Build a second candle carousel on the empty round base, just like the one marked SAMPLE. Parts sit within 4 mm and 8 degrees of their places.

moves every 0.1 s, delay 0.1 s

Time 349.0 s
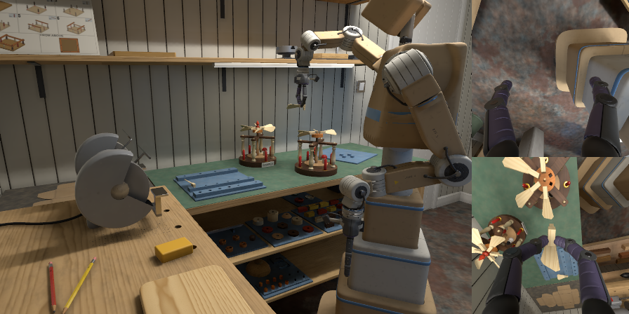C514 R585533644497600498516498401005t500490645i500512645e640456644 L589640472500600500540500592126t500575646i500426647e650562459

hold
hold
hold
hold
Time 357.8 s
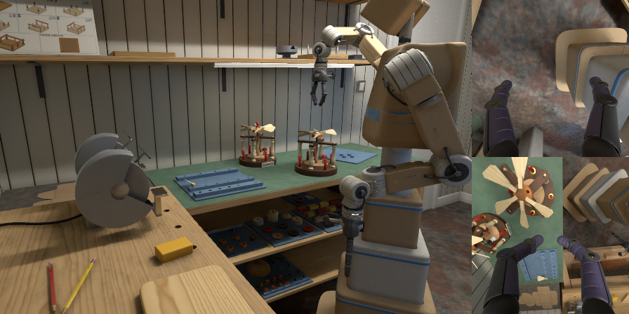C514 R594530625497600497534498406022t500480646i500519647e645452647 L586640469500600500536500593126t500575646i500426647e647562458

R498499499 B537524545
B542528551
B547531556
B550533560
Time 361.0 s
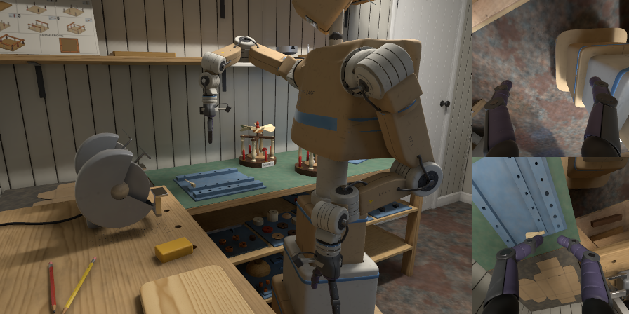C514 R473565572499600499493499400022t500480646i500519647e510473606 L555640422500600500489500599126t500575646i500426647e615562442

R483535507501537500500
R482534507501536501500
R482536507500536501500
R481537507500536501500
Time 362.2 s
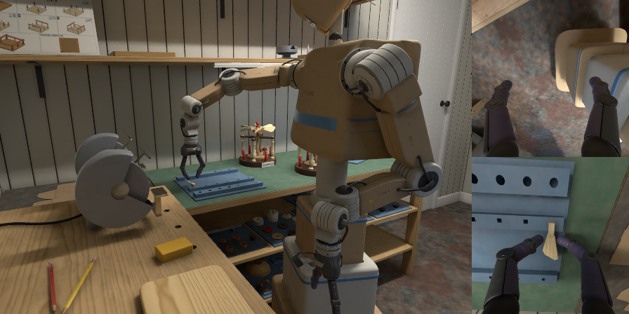C514 R453603581501600500411501455022t500480646i500519647e498504593 L555640422500600500489500599126t500575646i500426647e615562441

hold
hold
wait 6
R500498499
hold
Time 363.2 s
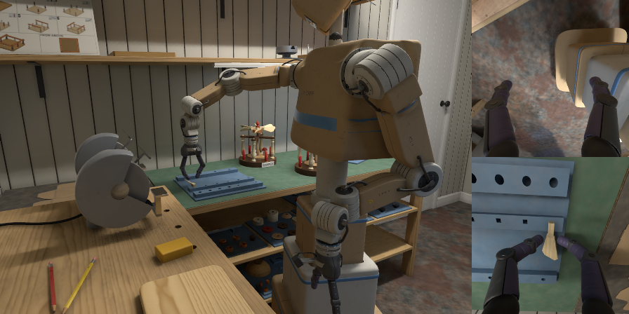C514 R453603581500600500411500455022t500480646i500519647e498504593 L555640422500600500489500599126t500575646i500426647e615562441

R501498499
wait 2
R501506499
R501514500500501501500
R502519500
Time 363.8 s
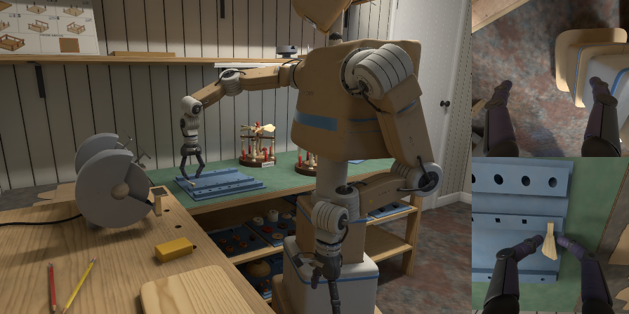C514 R453605581500600500411500455022t500480646i500519647e498506592 L555640422500600500489500599126t500575646i500426647e615562441

R501516499
R501510499
hold
hold
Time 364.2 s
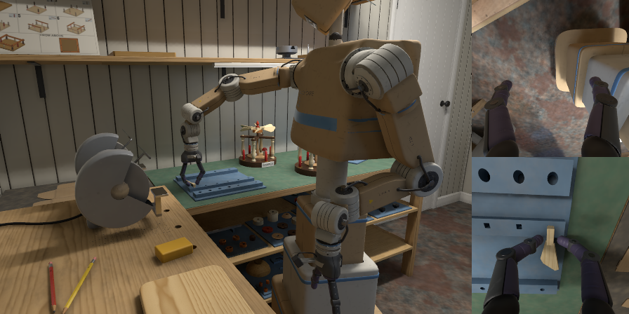C514 R453611581500600500410500456022t500480646i500519647e498510590 L555640422500600500489500599126t500575646i500426647e615562441

Ri500501500
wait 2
Rt500504500i500495500
R502499500
Rt500504500
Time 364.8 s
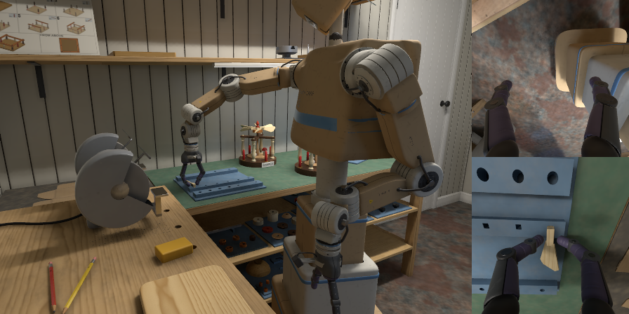C514 R453611581499600500410499456017t500483646i500517647e498510590 L555640422500600500489500599126t500575646i500426647e615562441

Rt500504500i500495500
Rt500504500i500495500
Rt500504500i500495500
Rt500502500i500499500
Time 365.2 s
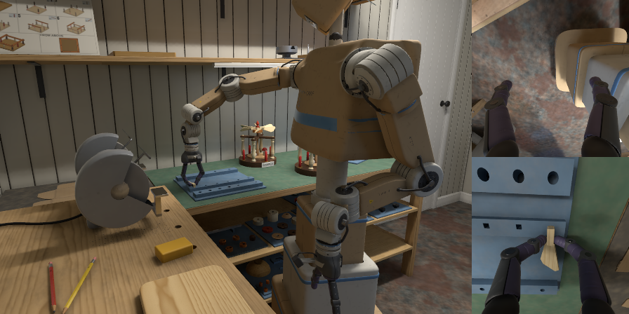C514 R453611581499600500410499456010t500487646i500513647e498510590 L555640422500600500489500599126t500575646i500426647e615562441

Rt500507497i500489495
Rt500514493i500477489
Rt500520489i500469482
Rt500519490i500471483
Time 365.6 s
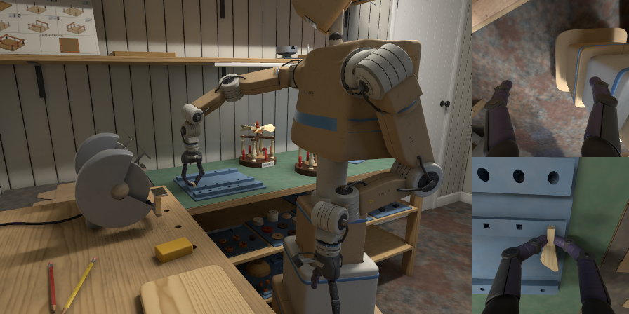C514 R453611581500600500410500456006t500488645i500511646e498510590 L555640422500600500489500599126t500575646i500426647e615562441

hold
Ri500471484
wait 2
R501493499
R501488499
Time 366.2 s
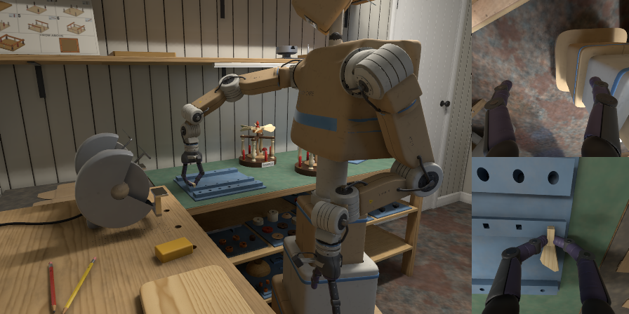C514 R453611581500600500410500456006t500489645i500511646e498509591 L555640422500600500489500599126t500575646i500426647e615562441

R501485500
R501484500
R501481499
R502482499
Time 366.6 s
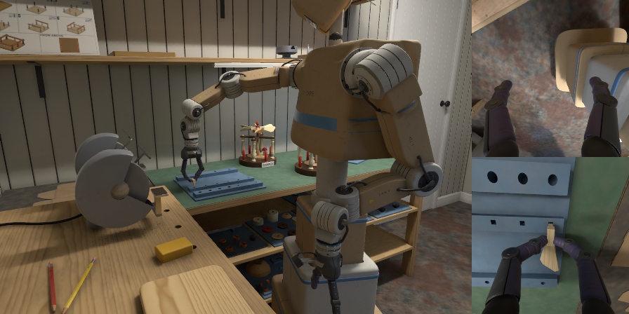C514 R453605581499600500410499456005t500489645i500511646e498505593 L555640422500600500489500599126t500575646i500426647e615562441

R502487500
hold
hold
hold
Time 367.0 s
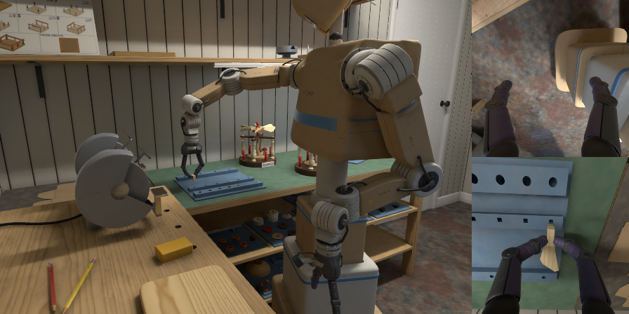C514 R453602581499600500410499456005t500489645i500511646e499503594 L555640422500600500489500599126t500575646i500426647e615562441

R502490498
R504480497500498500500
R507468494500489500500e502475507
R509460492500480500500
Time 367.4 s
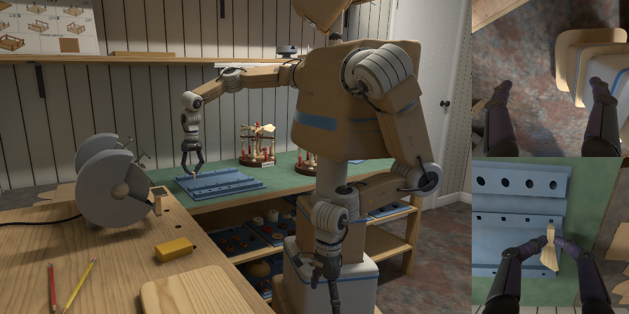C514 R454595580499600500413499451005t500489645i500511646e499498596 L555640422500600500489500599126t500575646i500426647e615562441

R509456489501472500500
R509457487501467500500
R509460485501466500500
R508461483500465500500
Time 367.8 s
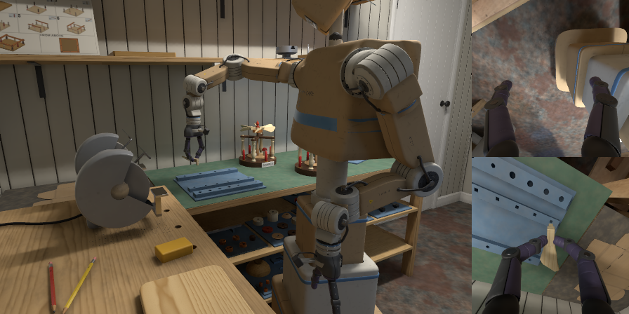C514 R457578575498600500442499418005t500489645i500511646e502485599 L555640422500600500489500599126t500575646i500426647e615562441

R508464482500465499500
R508466481500465499500
R508467481500466500500e504474490
R508467480500466501500
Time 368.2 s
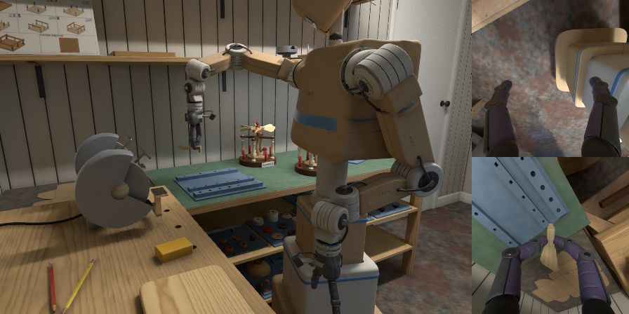C514 R460565568498600499488499401005t500489645i500511646e503475596 L555640422500600500489500599126t500575646i500426647e615562441

R508467478500466500500
R508468476500465500500
R507467474500465500500
R508466472500466500500
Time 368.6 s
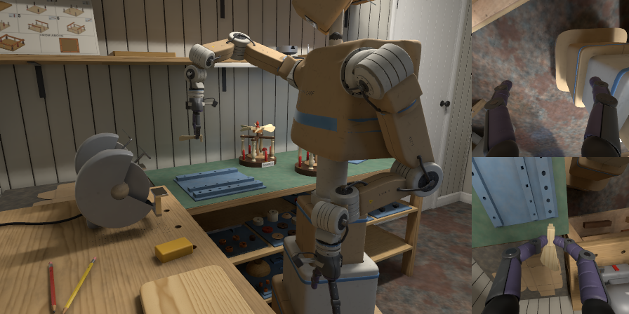C514 R462552558498600498537499407005t500489645i500511646e506466591 L555640422500600500489500599126t500575646i500426647e615562441

R508466470500468500500
R508467469500471500500
R507472473500482500500
R506479479
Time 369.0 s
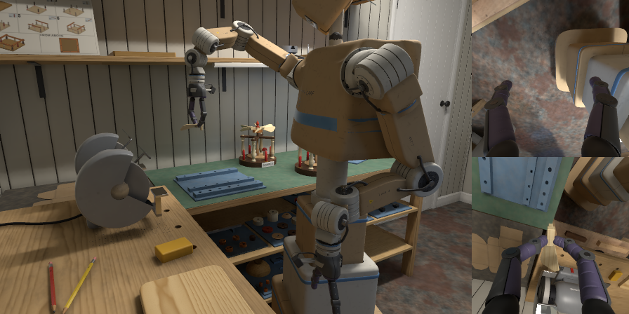C514 R465539546498600498569500428005t500489645i500511646e508457583 L555640422500600500489500599126t500575646i500426647e615562441

R504489489
R502496497
R501499500499500500500
hold
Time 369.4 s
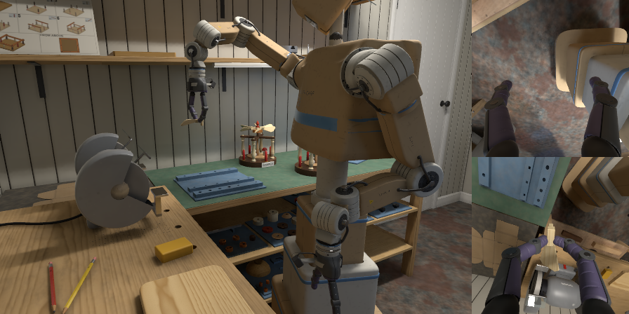C514 R466536543498600497570499428005t500489645i500511646e508456581 L555640422500600500489500599126t500575646i500426647e615562441

hold
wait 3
R501499501
hold
hold
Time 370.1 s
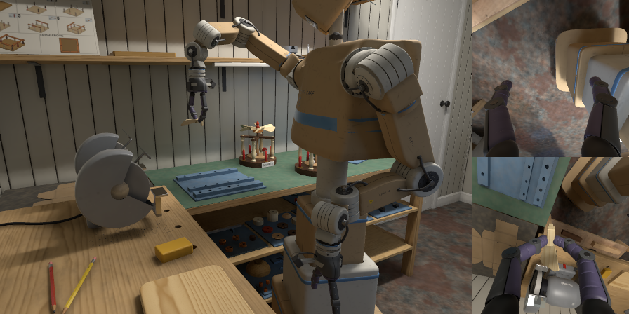C514 R466536543498600497570499428005t500489645i500511646e508456581 L555640422500600500489500599126t500575646i500426647e615562442

hold
B499499500
B495497498
B489493495
B482489492
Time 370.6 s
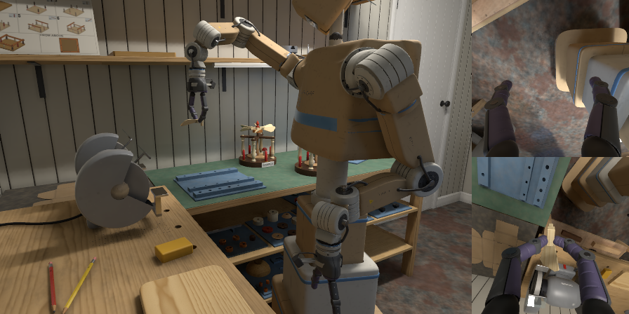C514 R467537544499600497570499428005t500489645i500511646e511456583 L555640423500600500490500599126t500575646i500426647e616562443

B475485490
B470481488
B465478485
B459474482
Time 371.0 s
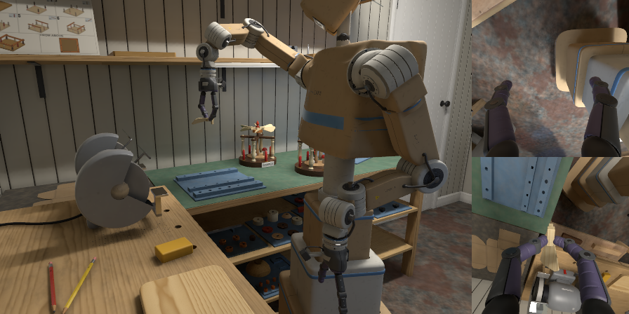C514 R478536556498600497567499426005t500489645i500511646e525456594 L563640432500600500493500600126t500575646i500426647e626562450

B454472481
B449469479
B445467477
B442465476
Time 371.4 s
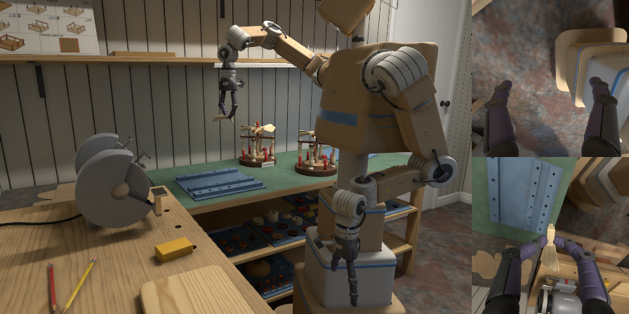C514 R500536575498600497563499422005t500489645i500511646e549456611 L578640446500600500498500600126t500575646i500426647e642562462

B440464475
B439463475
B437462474
B437462474
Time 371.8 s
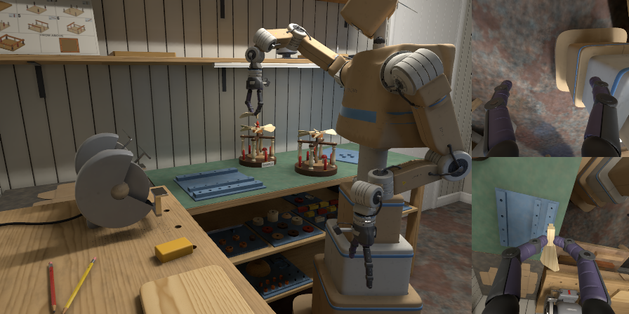C514 R529536598498600497557499418005t500489645i500511646e581456631 L597640464500600500506500600126t500575646i500426647e662562475

B439463474
B440463475
B441464475
B443466476
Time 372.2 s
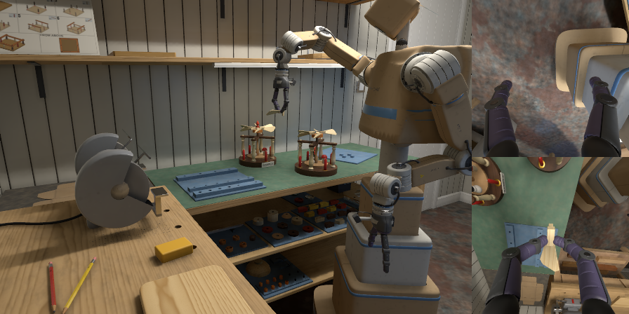C514 R560536619498600497551499414005t500489645i500511646e614456647 L618640480500600500513500599126t500575646i500426647e684562486

B445467477
B449468479
B454471481
B459475483
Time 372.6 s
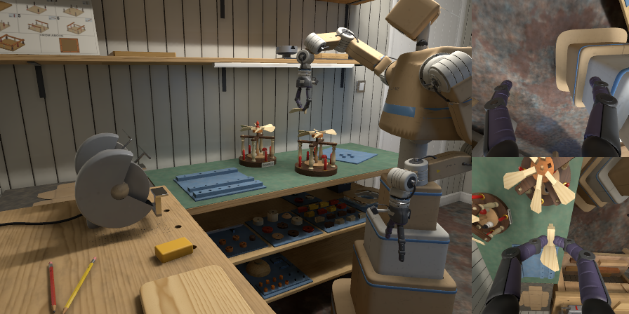C514 R589536636497600497546499411005t500489645i500511646e643456660 L638640493500600500519500598126t500575646i500426647e703562495

B464478485
B468480487
B475485489
B481488492
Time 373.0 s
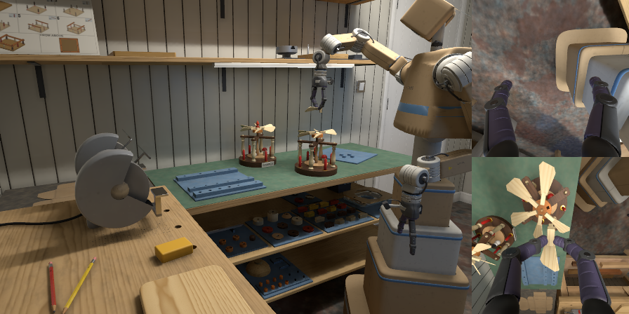C514 R608536645497600498542499409005t500489645i500511646e661457667 L651640501500600500523500597126t500575646i500426647e715562499

B488492495
B494496498
hold
hold
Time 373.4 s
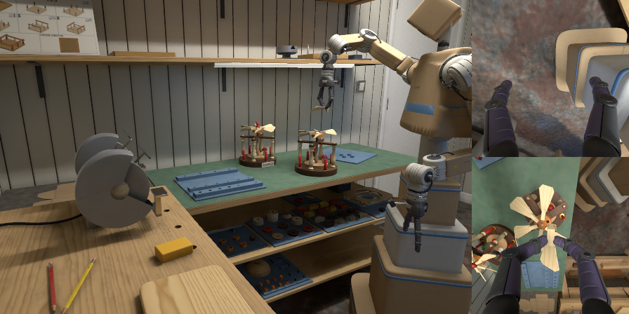C514 R614536648497600498541499409005t500489645i500511646e666456668 L655640503500600500525500597126t500575646i500426647e718562501

hold
hold
hold
hold
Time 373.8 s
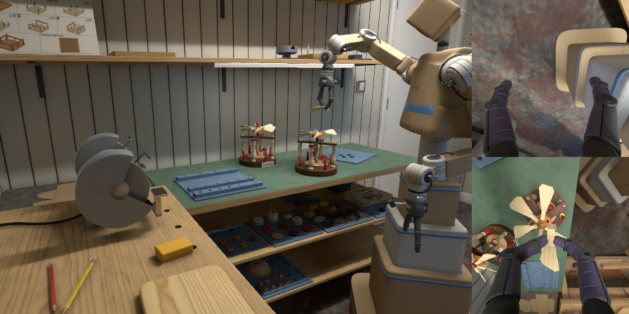C514 R614536648497600498541499409005t500489645i500511646e666456669 L655640503500600500525500597126t500575646i500426647e718562501

hold
R501507498
R501516498500498500500
R501518498500488500500
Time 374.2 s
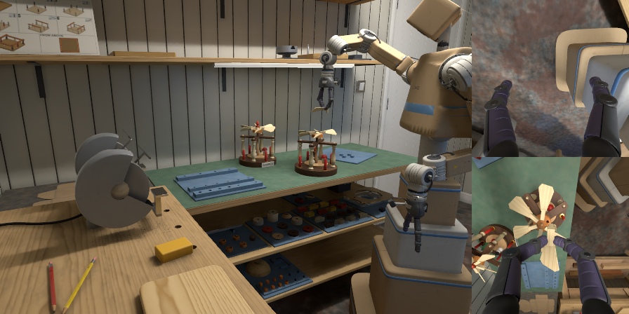C514 R614540647498600498542499409005t500489645i500511646e665458669 L655640503500600500525500597126t500575646i500426647e718562501

R501513498500477501500
R501510498500469501500
R501508498500466501500
R501508499500465500500
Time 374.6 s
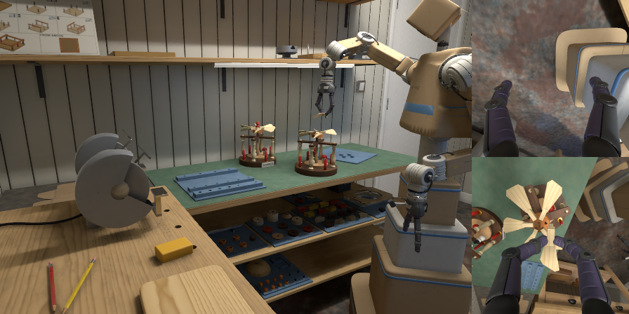C514 R613545647498600497574499432005t500489645i500511646e664460670 L655640503500600500525500597126t500575646i500426647e718562501

R501507499499465500500e496505499
R500507499499465500500
R500507498499464501500e496506500
R501507498500464501500e495506499
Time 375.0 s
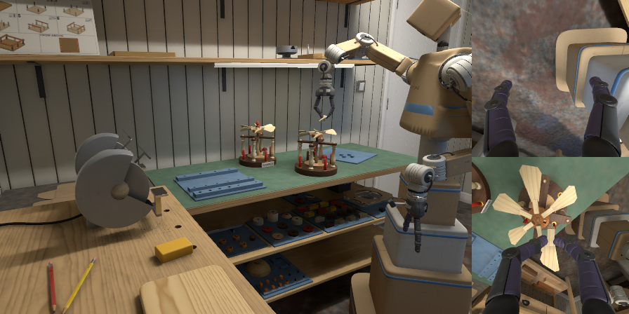C514 R613549647500600495597499476005t500489645i500511646e663461669 L655640503500600500525500597126t500575646i500426647e718562500

R501507499500464501500e495506499
R501507499500465500500e494507498
R501507498499465500500
R501507498499465500500e494506496
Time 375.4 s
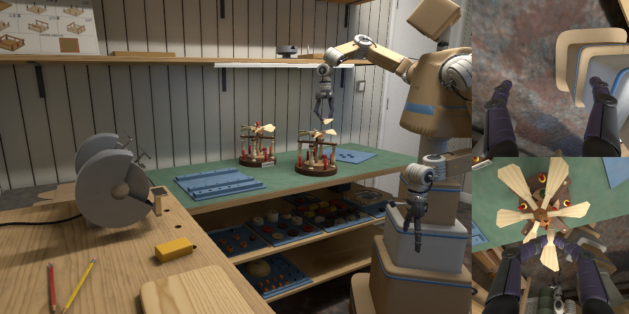C514 R613552646502600495597499526005t500489645i500511646e661464669 L655640503500600500525500597126t500575646i500426647e718562501

R501508498500465500500e494507496
R501510498500467500500e493508496
R501512498500471500500e493511498
R501515498500482500500
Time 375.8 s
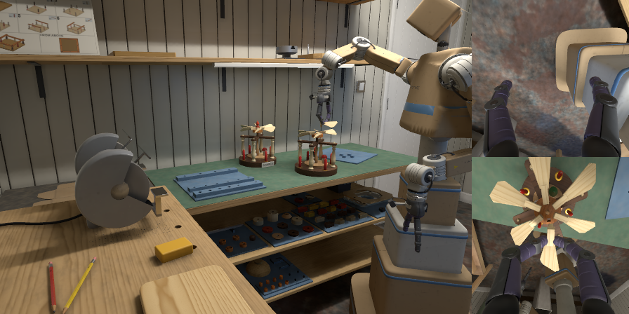C514 R613557646505600496574499567005t500489645i500511646e658467667 L655640503500600500525500597126t500575646i500426647e718562501

R501516498
R501510499
R501504499
hold
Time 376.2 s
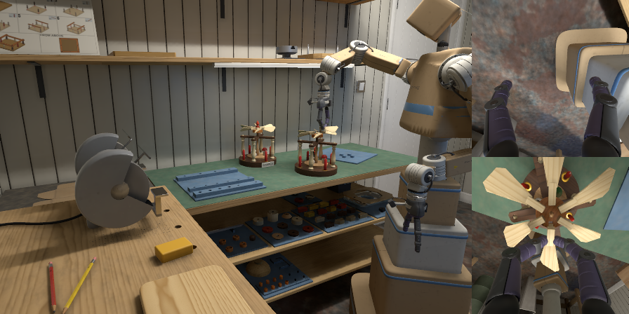C514 R613562645505600497570499571005t500489645i500511646e657470667 L655640503500600500525500597126t500575646i500426647e718562500

hold
R501498500
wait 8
R502502499500499500500
R502504499500498499500
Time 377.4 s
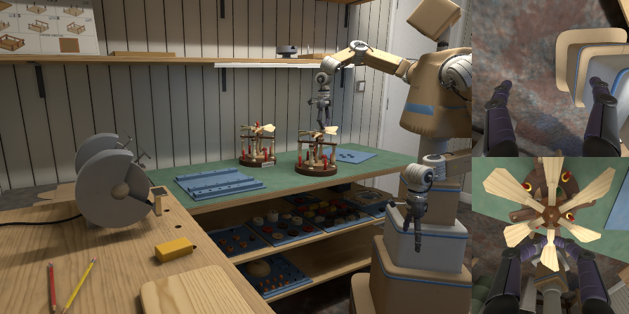C514 R613562645505600497570499571005t500489645i500511646e657470667 L655640503500600500525500597126t500575646i500426647e718562500

R502505500
R501503500
R501503500
R501502499
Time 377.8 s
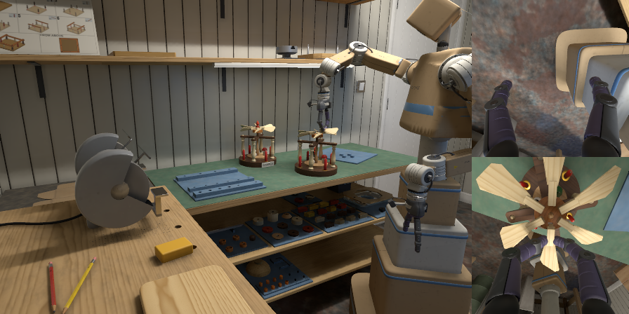C514 R613564645506600497569498572005t500489645i500511646e656472667 L655640503500600500525500597126t500575646i500426647e718562500

R501503499
R501503499
hold
hold
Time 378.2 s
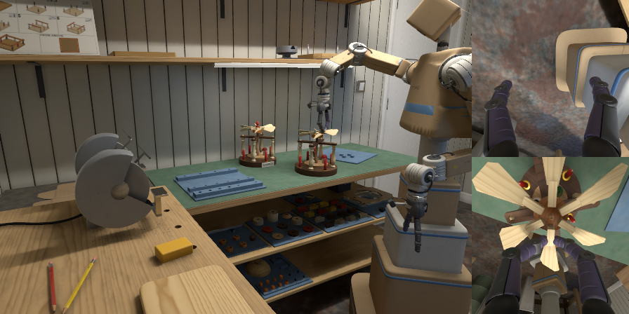C514 R613566645506600497569498572005t500489645i500511646e656473667 L655640503500600500525500597126t500575646i500426647e718562500

hold
hold
hold
hold
hold
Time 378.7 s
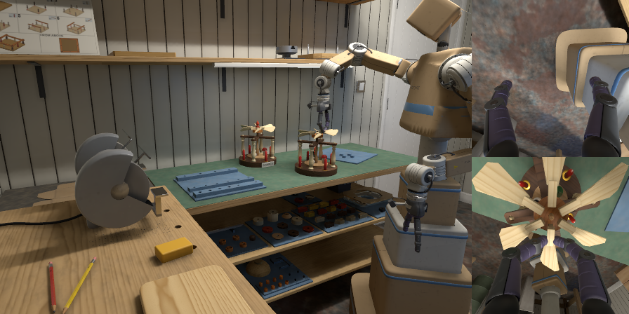C514 R613566645506600497569498572005t500489645i500511646e656473667 L655640503500600500525500597126t500575646i500426647e718562500

R501503500500501500500
R501507499500502500500
R501506499
R501501499500501501500
R501499500
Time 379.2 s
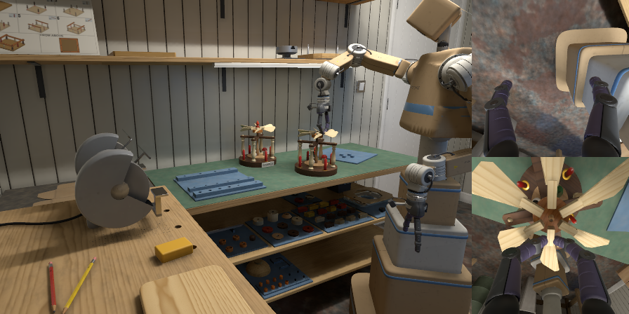C514 R613568645506600497570498571005t500489645i500511646e655474668 L655640503500600500525500597126t500575646i500426647e718562500

hold
hold
hold
Rt500510496i500485493
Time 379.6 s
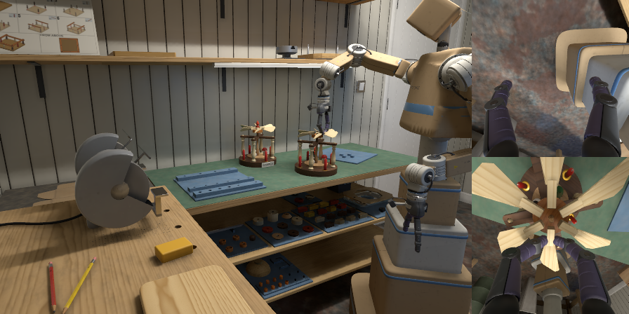C514 R613568645505600497571499571005t500489645i500511646e655474668 L655640503500600500525500597126t500575646i500426647e718562500

Rt500499500i500499500
Rt500498500i500502500
Rt500496500i500504500
Rt500495500i500506500
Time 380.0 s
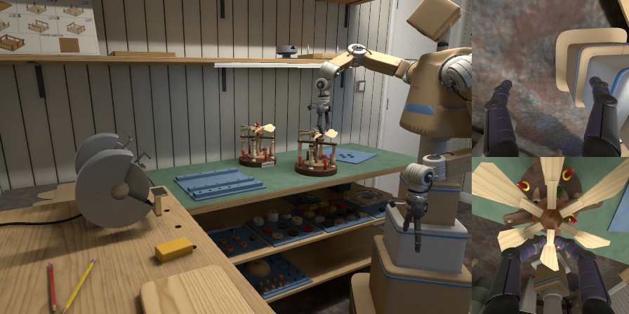C514 R613568645505600497571499571010t500486645i500513646e655474668 L655640503500600500525500597126t500575646i500426647e718562500

Rt500494500i500507500
Ri500505500
Ri500502500
R501495499t500500501
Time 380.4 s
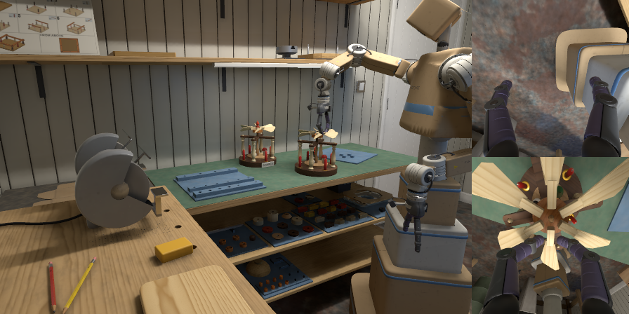C514 R613568645505600497571499571022t500480645i500519646e655474668 L655640503500600500525500597126t500575646i500426647e718562500

R500489499t500500501
R501480499500502500500
R503471500499506499500
R510467502499511498500
